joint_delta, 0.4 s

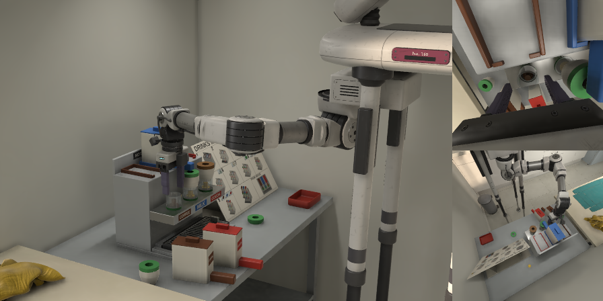R joints -73 97 93 104 84 86 150, 702 180 219, 0 1 -100, -1 -100 -1, 67. Torso joints 663. Base. Camera -350 1713 878, 47 -84 -28, -87 -49 0

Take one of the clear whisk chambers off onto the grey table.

R501495505501506495498500 B500500500
